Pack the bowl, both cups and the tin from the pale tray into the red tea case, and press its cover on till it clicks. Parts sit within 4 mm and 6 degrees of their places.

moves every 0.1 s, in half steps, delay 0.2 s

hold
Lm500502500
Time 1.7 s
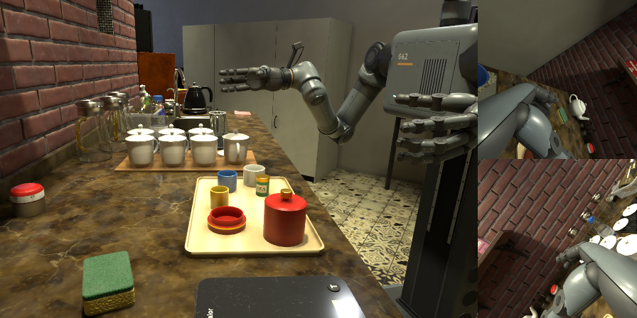C517 R503508475445501416417511555096t517487622i529606624m506607625r482607621e598560553 L564517373406503535532466589096t517513622i529394624m506393625r482393621e691551403

Lm500519499r501511502
Lm500544486r504542495
Li500501500m500555464r505563468
Lm500541458r504551450
Lm500518469r501523457
hold
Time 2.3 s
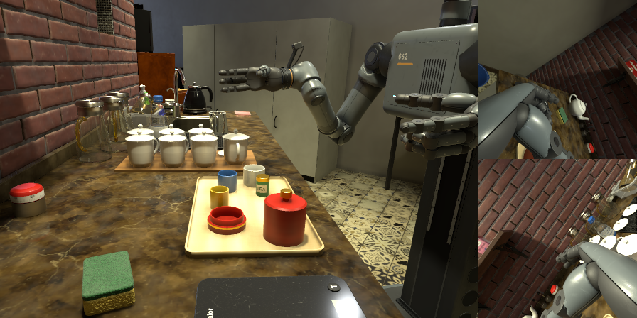C517 R503508475445501416417511555096t517487622i529606624m506607625r482607621e598560553 L564517373406503535532466589075t517513622i529395624m506447600r487450603e691551403

Lm500501494r500501493
Li500501501m500500496r500499495
L497502505506500501500t500494502i499510502m500500497r500499496
L493504512515500502500t500489502
L482510527530502504500t500488501i499512500
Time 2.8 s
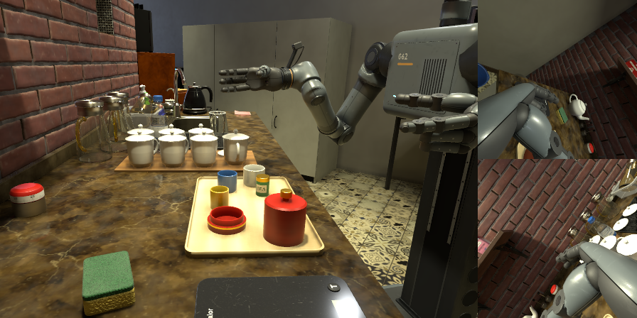C517 R503508475445501416417511555096t517487622i529606624m506607625r482607621e598560553 L564517373406502535532466588070t517513622i529396624m506456576r487460568e691551403

L472518544550504506500t500495500i500503499
L465524556567506504500t500497500i500503500
L460526565577508503500t500497500i500504500
L458526568580508498500t500489501i499511501m500500497r500500498e460522514
L460524569580510493500t500499500i500501500m500500499r500501500e462516499
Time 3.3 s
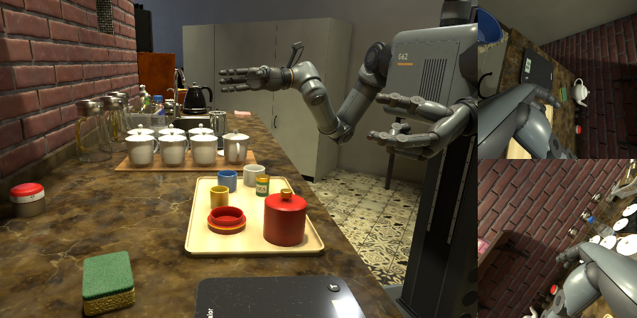C517 R503508475445501416417511555096t517487622i529606624m506607625r482607621e597560553 L559520382407486535536437569053t517501624i528408625m506456575r487460567e684557409

L460524569580510489500t500501500i501497500r500500501e460514486
L458524568579512483500m500500502r500500501e452516486
L458522568579514476500m500500501e447512476
L460522569577514471500e436514484
L461520567571514465500e428512484
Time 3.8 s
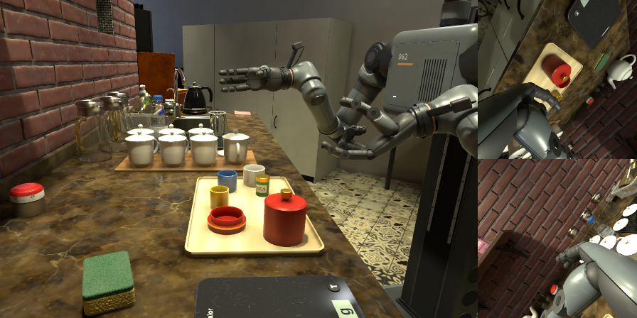C517 R503508475445501416417511555096t517487622i529606624m506607625r482607621e597560553 L546527403408469523530405494048t517498624i527410625m506456575r487460567e672563410

L459518566568514458500e423506469
L457516565563514451500
L457516565560514445500
L457514565554512439500e393492485
L456514567546510432500e391478469
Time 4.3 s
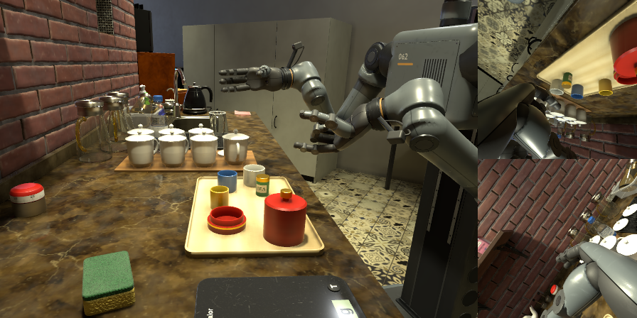C517 R503508475445501416417511555096t517487622i529606624m506607625r482607621e597560553 L536533420403489521496422438048t517498624i527410625m506456575r487460567e652565404

L456514564536506426500
L455514562528502424500
L454512568520498421500e384450493
L453514570510494418500e385438496
L454522563500488419500e393428498
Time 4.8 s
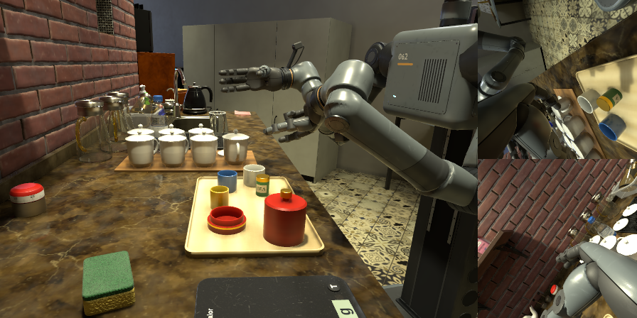C517 R503508475445501416417511555096t517487622i529606624m506607625r482607621e597560553 L523539441418546533452476415048t517498624i527410625m506456575r487460567e621559400

L456534560492484422500e403426508
L466546547491484439500e433440508
L478554531495488465500e468470507
L489550515496494486500
L497534505499498497500
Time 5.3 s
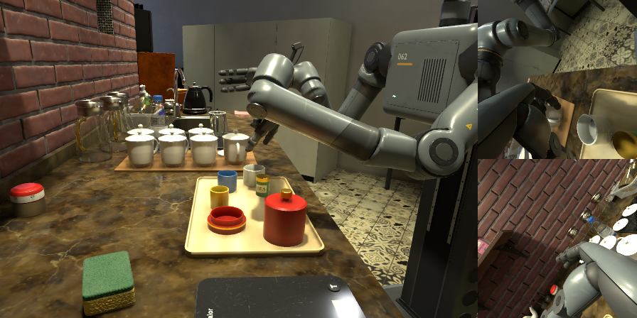C517 R502508475445501416417511555096t517487622i529606624m506607625r482607621e598560553 L513550457462589524457506410048t517498624i527410625m506456575r487460567e594541401

L500518500
hold
hold
L500502500
L499510502
L500522504
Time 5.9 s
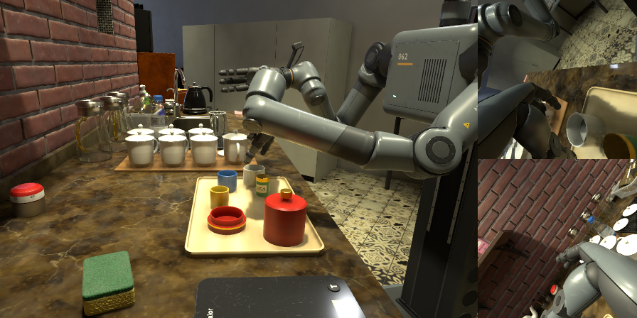C517 R502508475445501416417511555096t517487622i529606624m506607625r482607621e597560553 L512557458465591523459507409048t517498624i527410625m506456575r487460567e593540402

L501536505
L501544503t500499500i500502500
L502536501t500494500i499507500
L500522500t500490500i499511500
L500510500t500491500i499511500
